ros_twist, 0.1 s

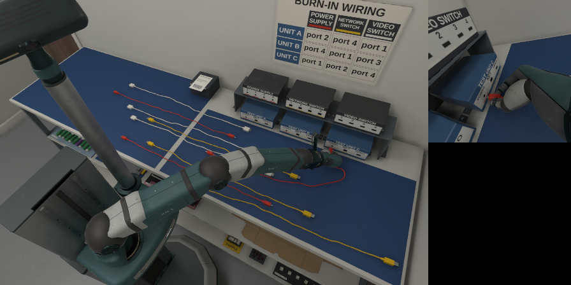R 525 714 890, -15 81 -57, 97 1 -23, 2, tips 15 34 124, 16 57 126, 7 45 63. Base. Camera 511 -39 1819, -38 49 -78, 86 50 -10

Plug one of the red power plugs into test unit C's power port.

twist: {linear: {x: 0.005, y: 0.011, z: 0.000}, angular: {x: 0.00, y: 0.00, z: 0.00}}
gripper: {position: 0.000}
thumb: {thumb_x: 0.000, thumb_y: 0.000, thumb_z: 0.000}
index: {index_x: 0.000, index_y: 0.000, index_z: 0.000}
middle: {middle_x: 0.000, middle_y: 0.000, middle_z: 0.000}
cmd_vel: {linear: {x: 0.000, y: 0.000}, angular: {z: 0.00}}
